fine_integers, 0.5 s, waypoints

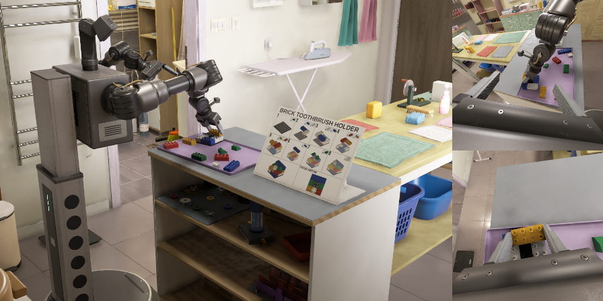R 663 7 58, 57 17 -80, 29 -96 0, 62. L 506 167 291, 49 -75 -44, -85 -32 -42, 110. Base. Camera -842 -2090 870, 56 75 -33, 80 -60 0
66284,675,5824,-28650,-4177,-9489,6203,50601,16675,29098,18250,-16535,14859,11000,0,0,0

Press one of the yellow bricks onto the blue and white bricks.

66269,637,4223,-28829,-4163,-9250,4989,50625,16637,29115,18250,-16537,14859,11000,40,0,-7
